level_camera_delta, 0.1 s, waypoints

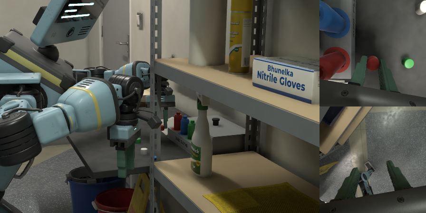R -82 441 1219, 1 100 0, -25 0 -97, 55. L 10 512 1912, 4 97 -22, -98 0 -18, 24. Base. Camera 576, 0 22 98, 100 -1 0

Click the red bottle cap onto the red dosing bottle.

R500500500 L503467501499500500477 B500500500
